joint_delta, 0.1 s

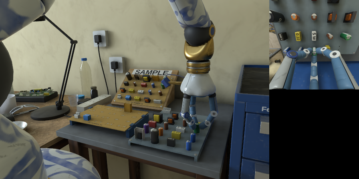R joints 13 39 -3 98 4 43 11, 532 -127 34, 1 0 -100, 87 -49 1, 11, tips 0 -13 146, 12 7 146, -12 7 146. Torso joints 511. Base. Camera -13 -245 277, 84 49 -24, 49 -87 -5

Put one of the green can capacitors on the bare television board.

R494478498494498529506489t500507496i490495494m509495494 B500500500
